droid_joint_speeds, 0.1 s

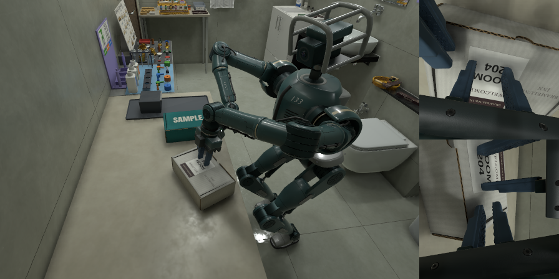R joints 113 19 -122 119 15 -49 -158, 496 57 891, 74 54 -41, 33 24 91, 12. L joints 118 27 -114 96 -77 76 -98, 500 119 887, 17 6 -98, -32 95 0, 36. Torso joints 246. Base. Camera 643 739 1525, -20 -74 -65, -97 24 2

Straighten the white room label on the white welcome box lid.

[0.00, 0.00, 0.00, 0.00, 0.00, 0.00, 0.00, 0.88, 0.05, 0.03, 0.02, 0.26, -0.02, -0.01, 0.22, 0.67, 0.000, 0.000, 0.000, 0.00]
